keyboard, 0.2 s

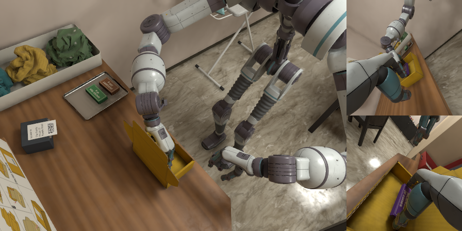R 39 1052 521, -18 97 -16, 67 0 -75, 80, tips 21 -9 153, 21 127 154, 9 55 79. L 263 950 422, -37 92 -10, 72 22 -65, 28, tips 21 -25 153, 22 -91 154, 9 -55 93. Base. Camera 1895, 8 82 57, 100 -10 0

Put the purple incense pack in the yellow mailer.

R> a5 f19 s3 x15
